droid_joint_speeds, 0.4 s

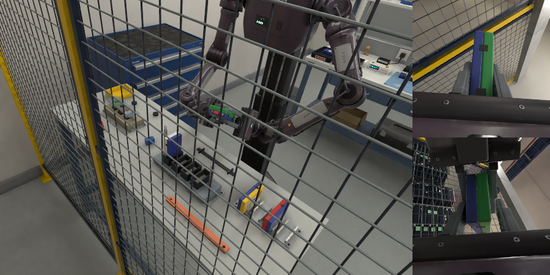R joints 13 0 -13 59 -64 39 43, 509 76 1115, 34 82 45, -62 -17 77, 44. L joints 36 39 -99 80 74 21 -56, 530 97 1133, 71 -54 45, -62 -17 77, 28. Torso joints 928. Base. Camera 1207 508 1651, -64 -45 -62, -63 77 9

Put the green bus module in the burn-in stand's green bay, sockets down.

[0.00, 0.00, 0.00, 0.01, 0.00, 0.00, 0.01, 0.86, 0.00, 0.00, 0.00, 0.00, 0.00, 0.00, 0.00, 0.86, 0.000, 0.000, 0.000, 0.000]
